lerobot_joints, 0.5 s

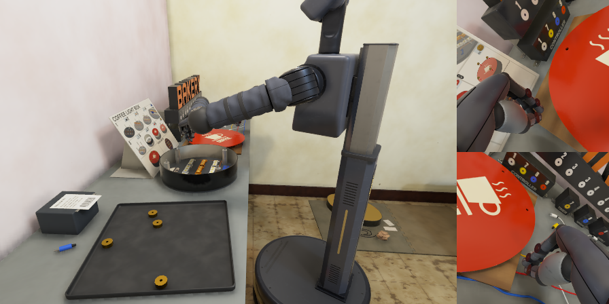R joints 50 54 -56 92 61 -53 10, 607 -286 70, 2 1 -100, 93 38 2, 0, tips 14 40 125, 24 48 125, 6 50 125, -10 40 63, -21 40 57. L joints 66 26 -76 82 39 -64 53, 655 85 70, 2 0 -100, -99 13 -2, 0, tips 15 -41 124, 24 -50 125, 7 -50 125, -10 -41 60, -21 -41 54. Torso joints 652. Base. Camera -214 1023 504, 52 -77 -37, -83 -56 0
{"right_j1.pos": 49.8, "right_j2.pos": 54.0, "right_j3.pos": -55.7, "right_j4.pos": 91.7, "right_j5.pos": 61.1, "right_j6.pos": -52.8, "right_j7.pos": 10.5, "right_grip.pos": 0, "right_thumb_x.pos": 13.9, "right_thumb_y.pos": 40.3, "right_thumb_z.pos": 124.5, "right_index_x.pos": 23.6, "right_index_y.pos": 47.6, "right_index_z.pos": 124.8, "right_middle_x.pos": 6.4, "right_middle_y.pos": 50.3, "right_middle_z.pos": 124.9, "right_ring_x.pos": -9.6, "right_ring_y.pos": 40.4, "right_ring_z.pos": 62.6, "right_little_x.pos": -21.4, "right_little_y.pos": 39.9, "right_little_z.pos": 56.7, "left_j1.pos": 65.8, "left_j2.pos": 26.0, "left_j3.pos": -76.0, "left_j4.pos": 82.2, "left_j5.pos": 38.7, "left_j6.pos": -64.3, "left_j7.pos": 52.8, "left_grip.pos": 0, "left_thumb_x.pos": 14.8, "left_thumb_y.pos": -41.2, "left_thumb_z.pos": 124.3, "left_index_x.pos": 23.9, "left_index_y.pos": -49.6, "left_index_z.pos": 125.1, "left_middle_x.pos": 6.7, "left_middle_y.pos": -50.2, "left_middle_z.pos": 125.0, "left_ring_x.pos": -10.2, "left_ring_y.pos": -41.2, "left_ring_z.pos": 60.1, "left_little_x.pos": -21.4, "left_little_y.pos": -40.6, "left_little_z.pos": 54.4, "t1.pos": 651.8, "forward.pos": 0.0, "left.pos": 0.0, "turn_left.pos": 0.0}

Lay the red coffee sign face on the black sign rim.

{"right_j1.pos": 50.3, "right_j2.pos": 53.7, "right_j3.pos": -55.1, "right_j4.pos": 91.3, "right_j5.pos": 61.4, "right_j6.pos": -54.7, "right_j7.pos": 13.7, "right_grip.pos": 3, "right_thumb_x.pos": 14.9, "right_thumb_y.pos": 34.3, "right_thumb_z.pos": 123.6, "right_index_x.pos": 25.2, "right_index_y.pos": 60.6, "right_index_z.pos": 126.8, "right_middle_x.pos": 6.5, "right_middle_y.pos": 58.3, "right_middle_z.pos": 124.9, "right_ring_x.pos": -9.6, "right_ring_y.pos": 40.4, "right_ring_z.pos": 64.8, "right_little_x.pos": -21.4, "right_little_y.pos": 39.9, "right_little_z.pos": 57.7, "left_j1.pos": 65.9, "left_j2.pos": 25.7, "left_j3.pos": -74.9, "left_j4.pos": 81.6, "left_j5.pos": 40.1, "left_j6.pos": -65.8, "left_j7.pos": 54.3, "left_grip.pos": 3, "left_thumb_x.pos": 14.8, "left_thumb_y.pos": -35.2, "left_thumb_z.pos": 124.3, "left_index_x.pos": 24.9, "left_index_y.pos": -57.6, "left_index_z.pos": 126.1, "left_middle_x.pos": 6.7, "left_middle_y.pos": -58.2, "left_middle_z.pos": 125.0, "left_ring_x.pos": -10.2, "left_ring_y.pos": -40.2, "left_ring_z.pos": 63.1, "left_little_x.pos": -21.4, "left_little_y.pos": -40.6, "left_little_z.pos": 56.4, "t1.pos": 651.8, "forward.pos": 0.0, "left.pos": 0.0, "turn_left.pos": 0.0}
